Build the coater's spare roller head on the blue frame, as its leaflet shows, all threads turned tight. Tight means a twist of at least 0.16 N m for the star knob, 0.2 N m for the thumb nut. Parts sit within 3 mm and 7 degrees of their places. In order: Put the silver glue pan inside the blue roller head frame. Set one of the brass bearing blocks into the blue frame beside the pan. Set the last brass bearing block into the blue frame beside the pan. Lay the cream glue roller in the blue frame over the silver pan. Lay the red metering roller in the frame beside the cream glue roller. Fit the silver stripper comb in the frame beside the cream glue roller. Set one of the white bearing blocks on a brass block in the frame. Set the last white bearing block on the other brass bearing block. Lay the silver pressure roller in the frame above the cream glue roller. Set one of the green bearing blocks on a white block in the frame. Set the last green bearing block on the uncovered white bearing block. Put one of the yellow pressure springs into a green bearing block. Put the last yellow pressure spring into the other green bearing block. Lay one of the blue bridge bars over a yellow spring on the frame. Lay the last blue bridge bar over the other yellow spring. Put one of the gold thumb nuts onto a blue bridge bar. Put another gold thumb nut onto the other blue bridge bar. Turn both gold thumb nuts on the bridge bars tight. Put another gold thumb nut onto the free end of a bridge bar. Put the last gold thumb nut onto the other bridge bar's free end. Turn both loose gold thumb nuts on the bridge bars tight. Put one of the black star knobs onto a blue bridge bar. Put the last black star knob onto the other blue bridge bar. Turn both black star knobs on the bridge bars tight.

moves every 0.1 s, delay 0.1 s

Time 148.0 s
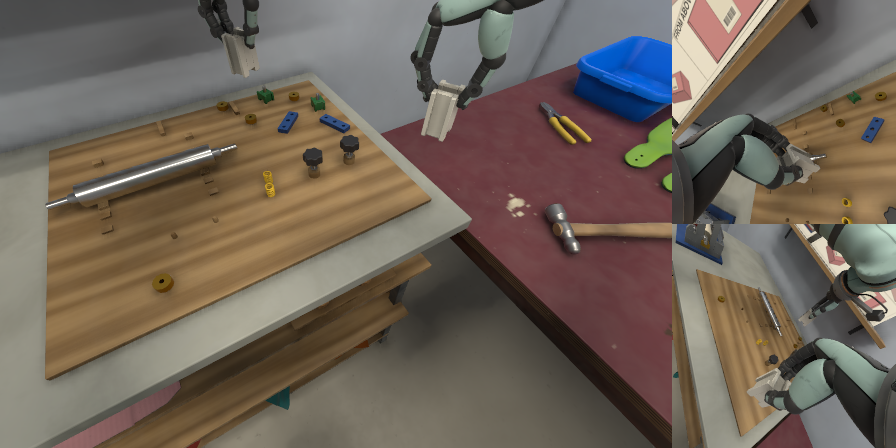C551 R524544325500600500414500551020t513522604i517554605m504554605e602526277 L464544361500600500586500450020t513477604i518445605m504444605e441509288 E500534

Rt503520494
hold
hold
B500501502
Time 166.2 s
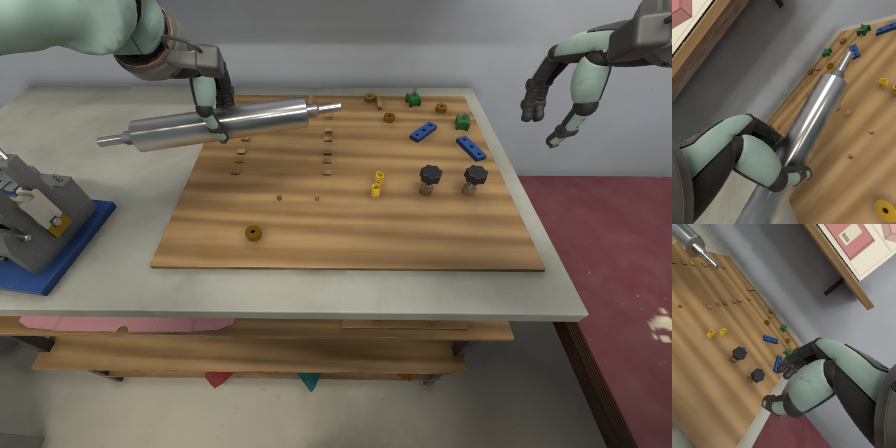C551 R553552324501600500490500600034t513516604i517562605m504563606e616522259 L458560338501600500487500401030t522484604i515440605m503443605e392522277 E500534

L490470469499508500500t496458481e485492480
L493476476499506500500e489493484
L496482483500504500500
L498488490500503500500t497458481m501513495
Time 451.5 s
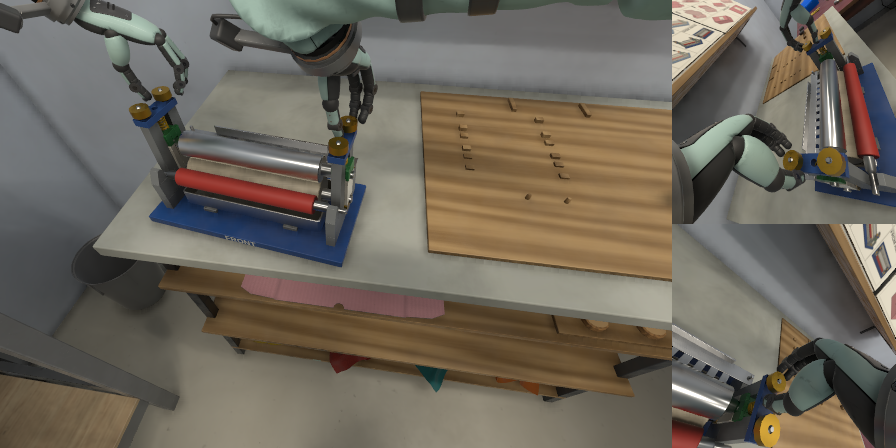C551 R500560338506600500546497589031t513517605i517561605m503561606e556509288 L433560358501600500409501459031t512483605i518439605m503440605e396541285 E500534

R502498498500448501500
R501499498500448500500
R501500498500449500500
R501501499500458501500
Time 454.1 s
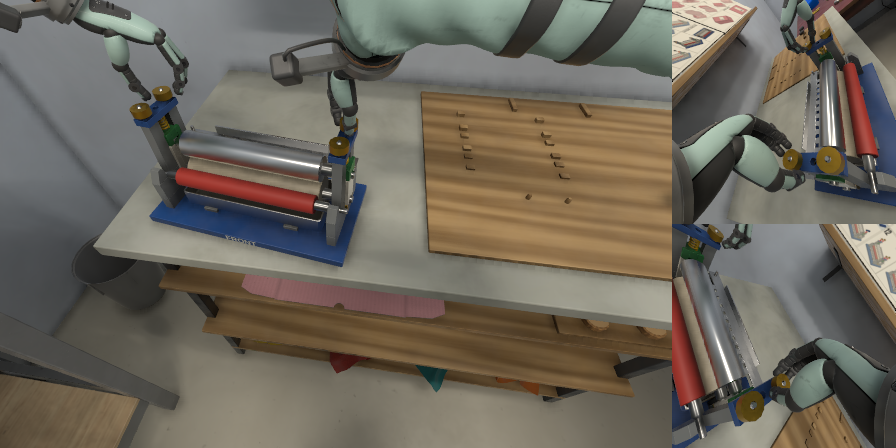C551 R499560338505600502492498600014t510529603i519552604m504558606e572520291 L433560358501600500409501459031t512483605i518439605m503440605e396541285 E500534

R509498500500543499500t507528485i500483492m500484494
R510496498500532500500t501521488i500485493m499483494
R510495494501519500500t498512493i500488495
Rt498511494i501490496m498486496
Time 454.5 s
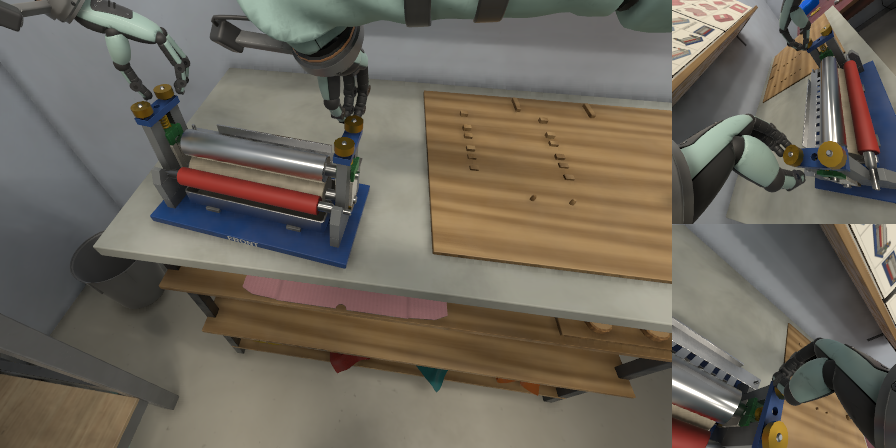C551 R500561338505600499552498585000t519542598i516545602m505556605e556509286 L434560358501600499409501459031t512483605i518439605m503440605e397541283 E500534

Rt497510495i501491496
Rt493485506i502508503m499495500
Rt492482506i500511503m500497499
Rt492477505i500518502m500502498
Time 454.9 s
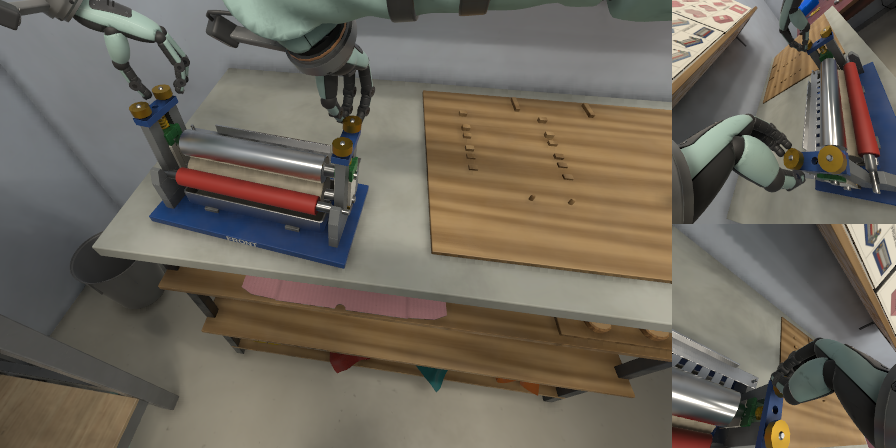C551 R500560338505600500557497582000t521541599i518546603m503557606e554508286 L434560357501600500409501459031t512483605i518439605m503440605e396541283 E500534

Rt493481503i499520502m500502498
Ri498521502m500501498
Rt499496500i497521501m500499498
Ri497513500
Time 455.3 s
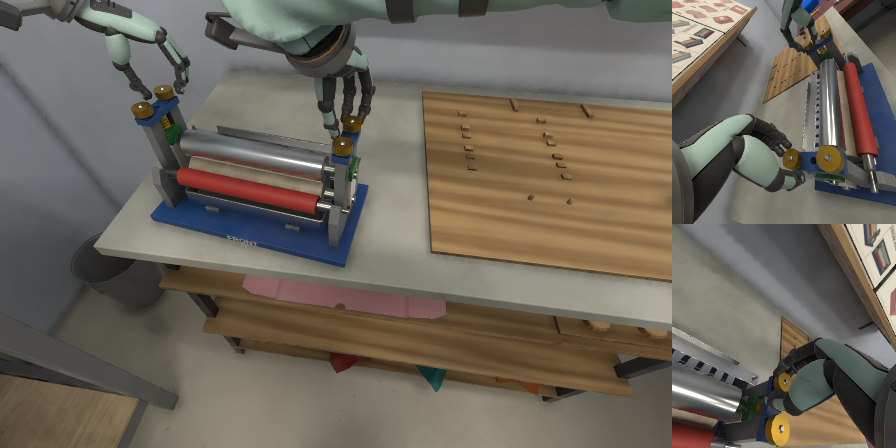C551 R500560338506600500557497582029t513518605i520558605m503562606e554508287 L434560358501600500409501459031t512483605i518439605m503440605e397541284 E500534

Ri499497500m500499500
R497500500i501492500m500500501
Lt501497499
hold
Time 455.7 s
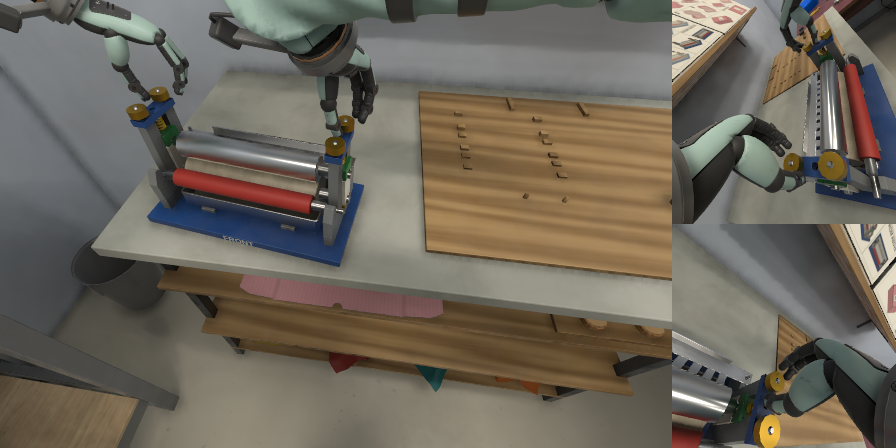C551 R500560338506600499558497582033t513518604i517565605m503561605e552508288 L433560358501600500409501459032t512483605i518439605m503440605e395541284 E500534

Ri500498500 Lt500499500
hold
Lt500501500
R500498499500495500500
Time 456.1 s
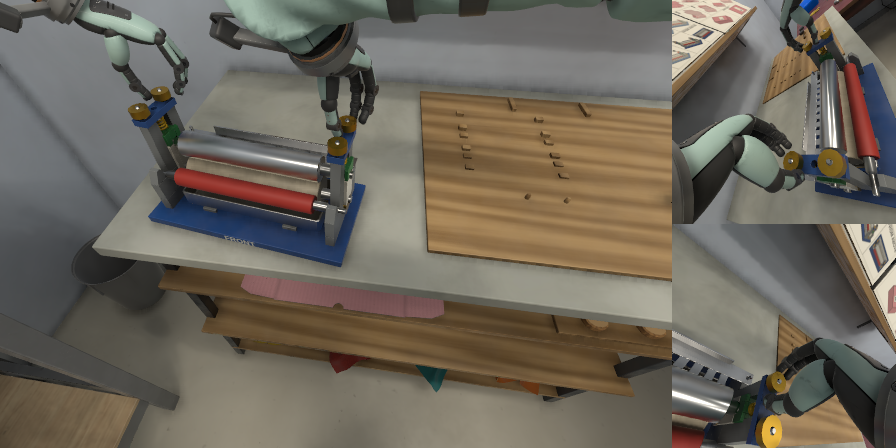C551 R500560338506600499558497582031t513518604i518561605m503561605e552508288 L433560358501600500409501459030t512482604i518439605m503440605e395541284 E500534

R501497498500486500500
R502496498500474500500
R502496498500463500500
R502497498500457500500
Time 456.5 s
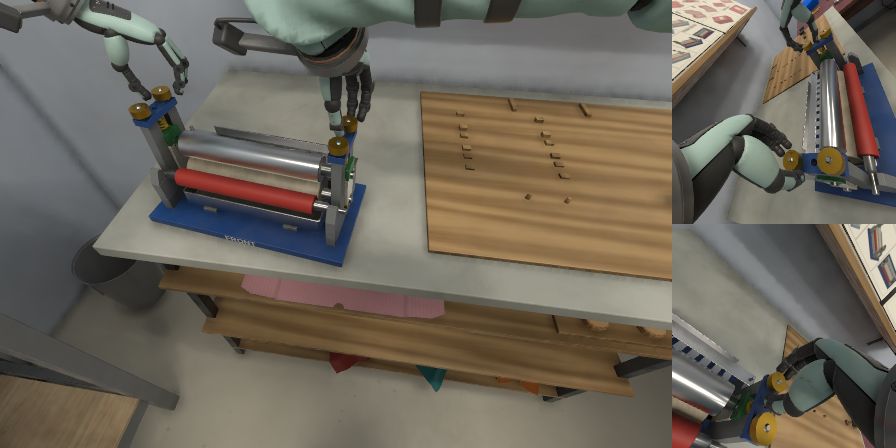C551 R500560338506600501538497592031t513518604i518561605m503561605e559511289 L433560358501600500409501459031t512482604i518439605m503440605e395541284 E500534

R502499498500455501500
R502501498500459501500
R502502498500467500500
R502501499500479500500
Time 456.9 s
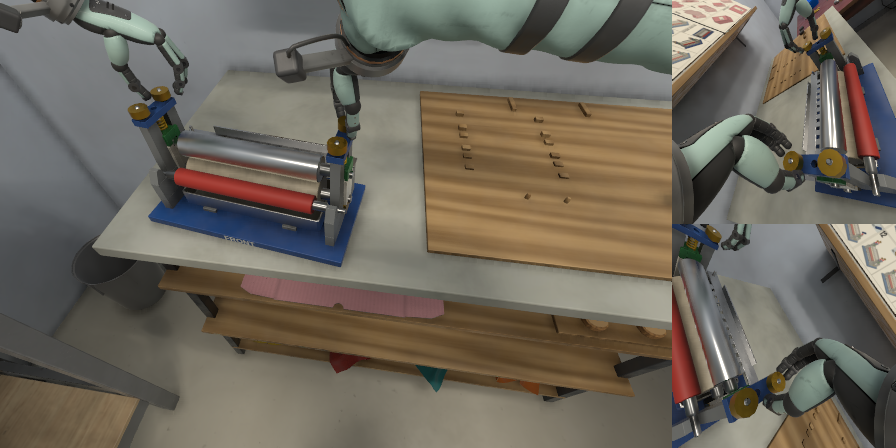C551 R500560338504600504475497597031t513518604i518561605m503561605e576523291 L433560358501600500409501459031t512482604i518439605m503440605e395541284 E500534

R501499499500491500500
hold
hold
Rt500502500i500498500m500497500
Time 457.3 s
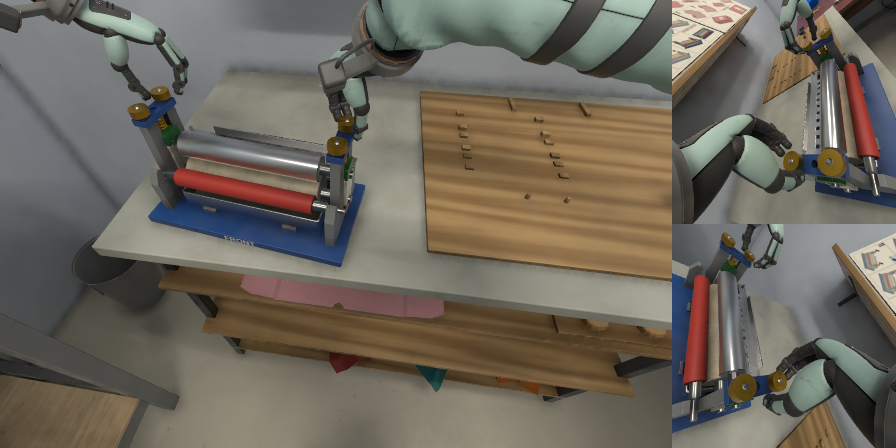C551 R500560338504600505457497590031t513518604i518561605m503561605e579528291 L433560358501600500409501459031t512482604i518439605m503440605e395541284 E500534

Rt500507500i500496500m500495500
Rt500509500i500496500m500495500
Rt500504500i500501500m500495500
Rt500503500i500501500m500499500
Rt500499500i500499500
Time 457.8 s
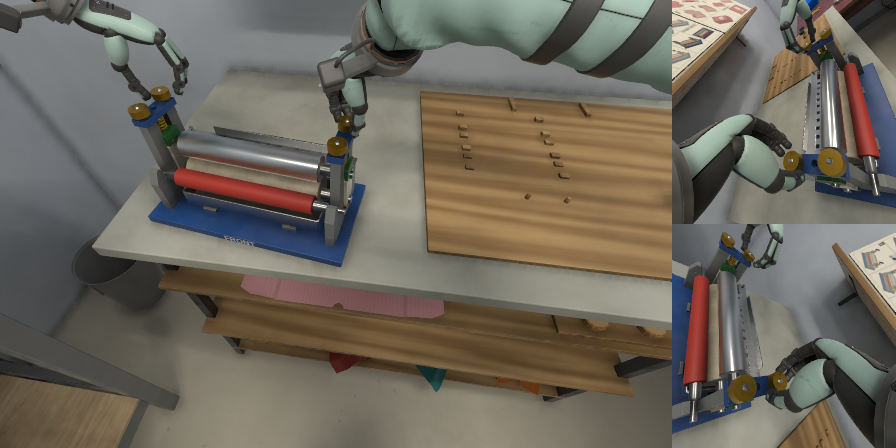C551 R500560338504600505457497590021t513524604i518559605m503557606e579528291 L433560358501600500409501459031t512482604i518439605m503440605e395541284 E500534

Rt501513496i500489498m500495498
Rt503524491i499482495m500490497
Rt502521492i499484495m500491497
Rt502521492i499485495
R501498499500504500500t502522490i499484494m501491496
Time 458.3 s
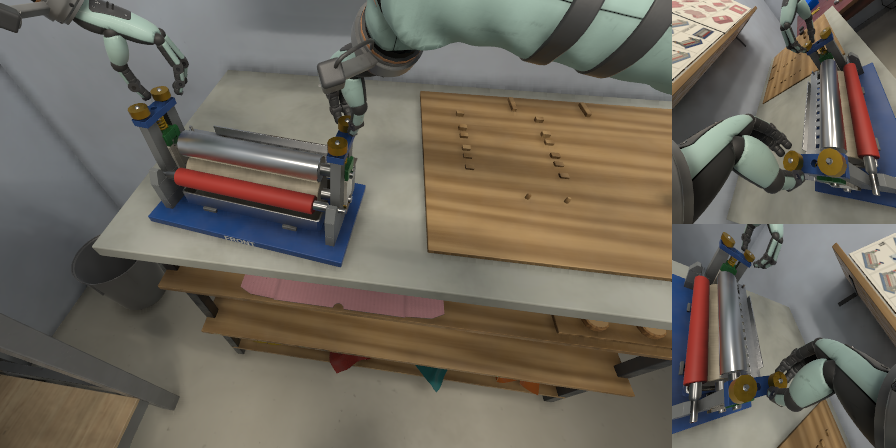C551 R500560338504600505457497590017t513527604i518557605m503556605e579528291 L433560358501600500409501459031t512482604i518439605m503440605e395541284 E500534

R501499499500523500500
R501499499500542500500
R501498500500550500500t503525489i499482494m501490496
R502498501500552500500t507528486i498480492m501488495
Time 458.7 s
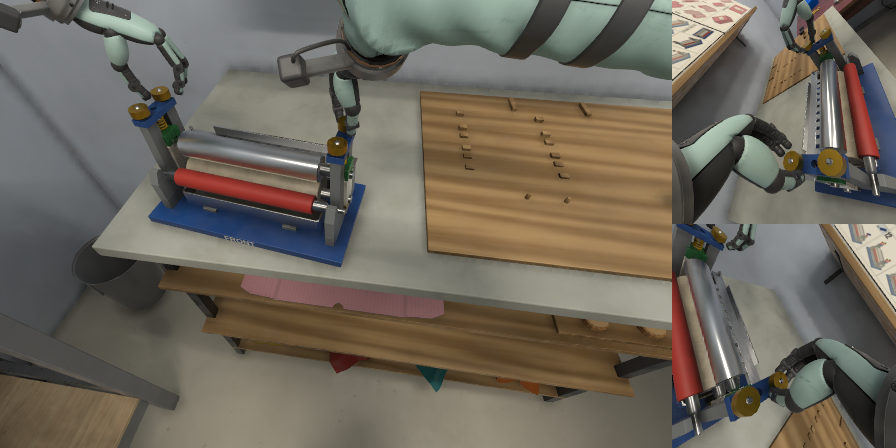C551 R500560338505600503488498599016t510528603i519556605m503556605e573521291 L433560358501600500409501459031t512482604i518439605m503440605e395541284 E500534

R505498501500553500500t510531484i498479492m501486494
R505498500501552500500t514531484
R502497499501543499500m500490496
R501497500501531499500t516529485i495482492m500495498
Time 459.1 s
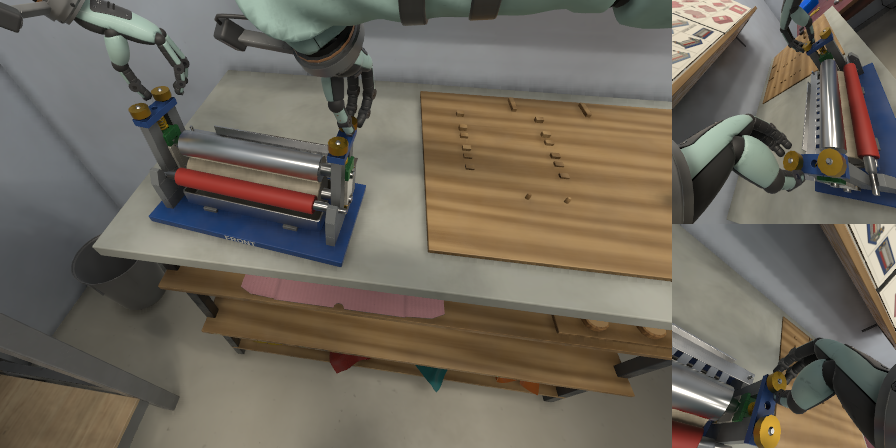C551 R500561338505600498562498579010t504529602i522553604m504550603e551508287 L433560358501600500409501459031t512482604i518439605m503440605e395541285 E500534

R502497500501517500500t518525488i494484493
R502496499500506500500t520521490i494487494m500496498
R501497500t512516494i497490496m500498499
Rt510514495i498491497
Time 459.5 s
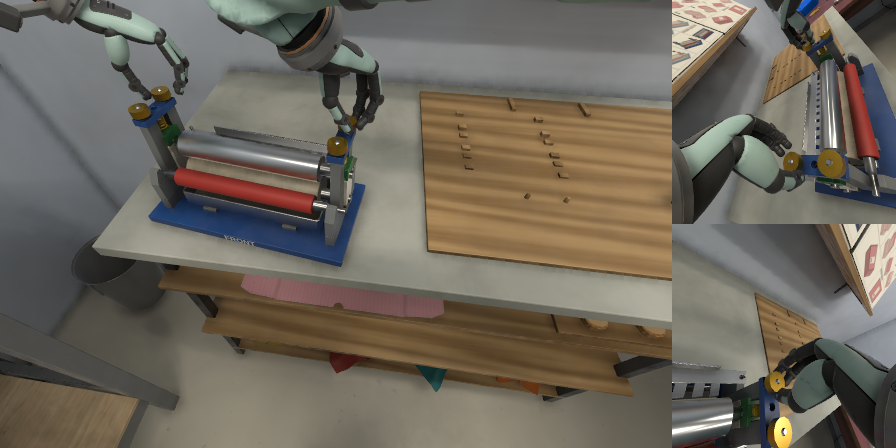C551 R501560338505600497582497557007t505531602i520553604m504549603e541506285 L433559358501600500409501459031t512483604i518439605m503440605e395541285 E500534

Rt509512496i499492498m500501501
Rt510507498i499495498m500503501
Rt509496501i499502500m500508502
Rt508489503i499507501m500511502
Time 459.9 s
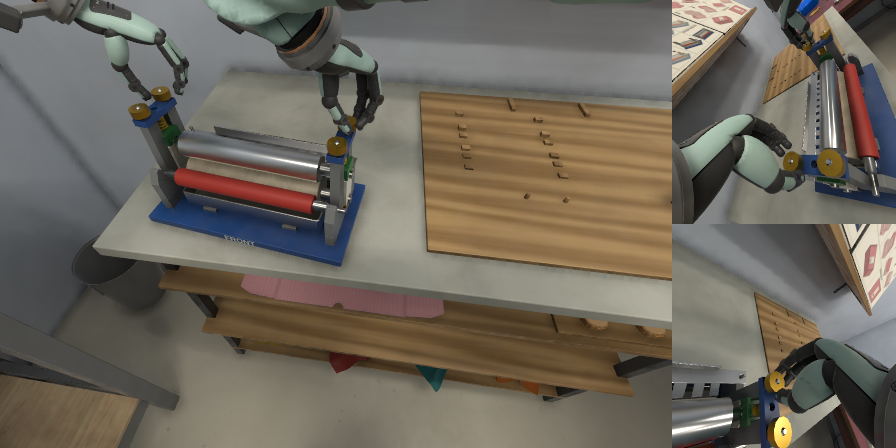C551 R501560338506600497582497556009t504530602i519554605m504550603e541506285 L433560358501600500409501459031t512483604i518439605m503440605e395541285 E500534

Rt509488503i499508501
Rt511489502
Ri500502500
Rt502499500
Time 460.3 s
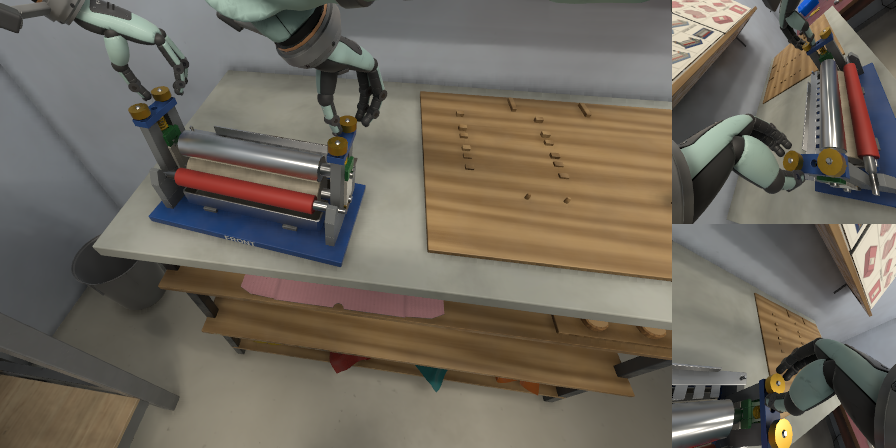C551 R501560339505600497582497556030t512518605i518561605m504560605e541506285 L433560358501600500409501459031t512483604i518439605m503440605e395541285 E500534

Rt499501500
Rt498502500
hold
hold
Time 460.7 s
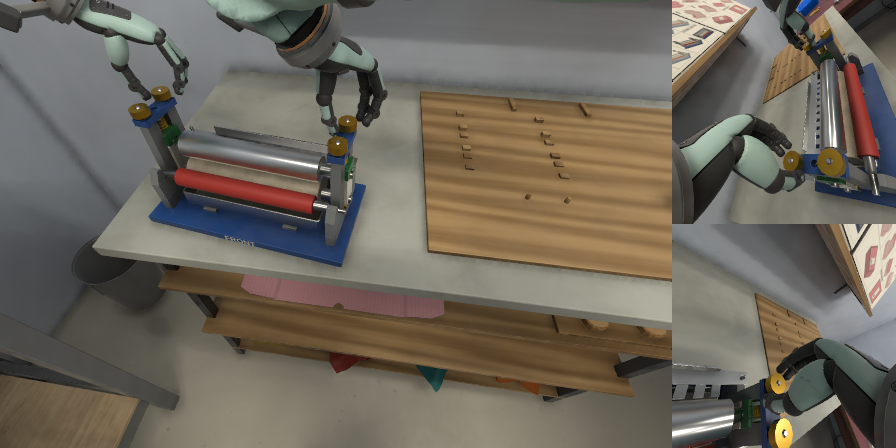C551 R501560339505600497582497557031t513517605i518561605m504561605e541506285 L433560358501600500409501459031t512483604i518439605m503440605e395541284 E500534

R501498498500490500500
R501497498500478500500
R502496498500465500500e539513511
R501496497500454501500e551523514
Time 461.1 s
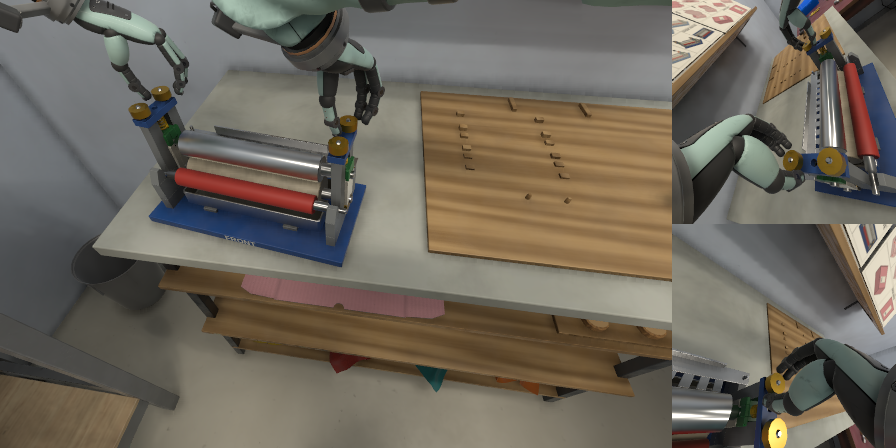C551 R501560338506600498567497574031t513518605i518561605m504561605e547506286 L433560358501600500409501459031t512483604i518439605m503440605e395541284 E500534

R501497497500450501500
R502498498500449500500
R502500498500448500500
R502501498500449501500
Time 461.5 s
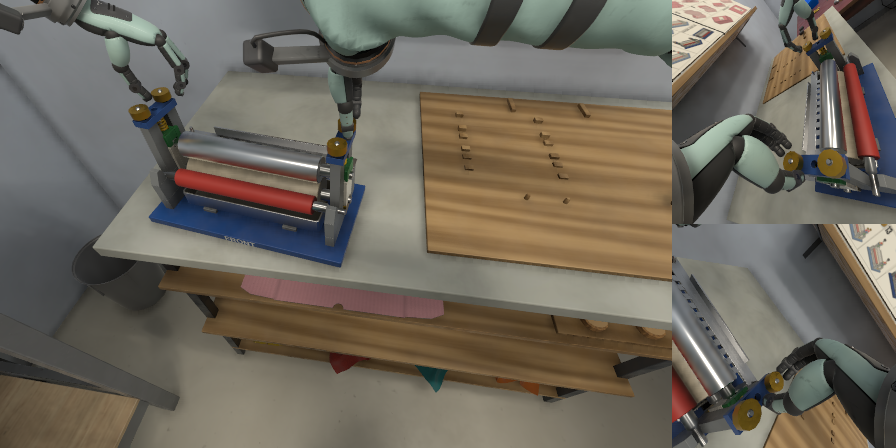C551 R500559338506600503496497600031t513518605i518561605m504561605e568518291 L433560358501600500409501459031t512483604i518439605m503440605e395541285 E500534

R502501499500458501500
R501501499500469501500
R501501499500483500500
hold
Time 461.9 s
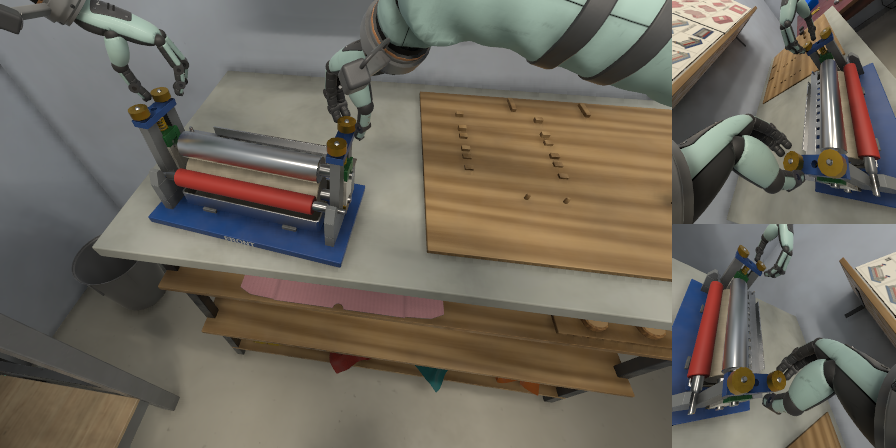C551 R501560338503600506443497582031t513518605i518561605m504561605e581531291 L433560358501600500409501459031t512483604i518439605m503440605e395541284 E500534

R500499498
hold
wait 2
Rt500505500i500495500m500495500
hold
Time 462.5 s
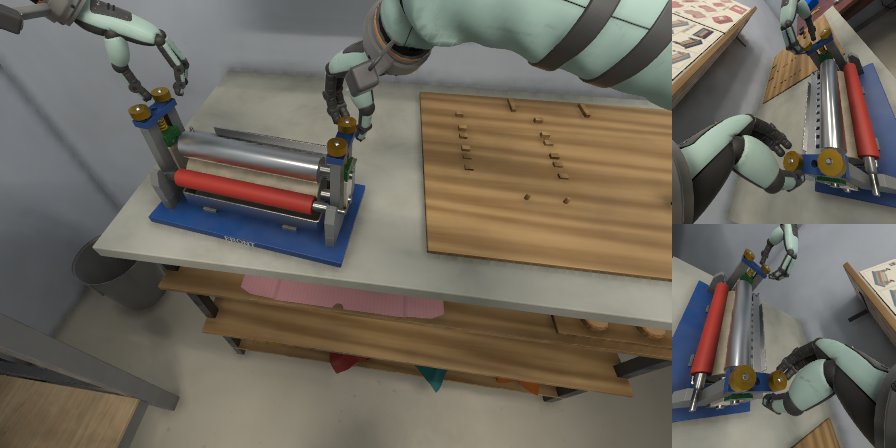C551 R501560338503600506442497581031t513518605i518561605m504561605e582532291 L433560358501600500409501459031t512483604i518439605m503440605e395541284 E500534

Rt500505500i500498500m500495500
Rt500505500i500501500m500495500
Rt500505500m499500500
Rt500502499i500497499m500499499
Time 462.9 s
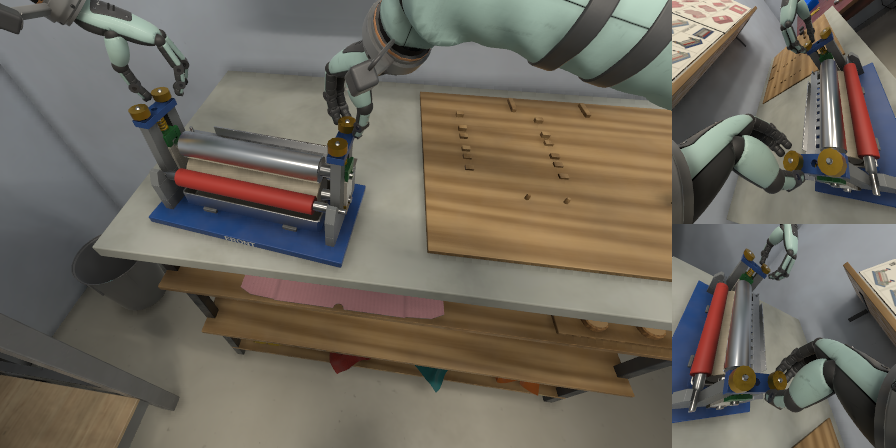C551 R501560338503600506442497581022t513524605i518560606m504556606e582532291 L433560358501600500409501459031t512483604i518439605m503440605e395541284 E500534

Rt501513496i499488498m500495498
Rt502522490i499482494m501491496
Rt502519492i499484495m500492497
Rt503522491i499483494m500492497
R501498498500512500500
R501498499499533500500m501492497
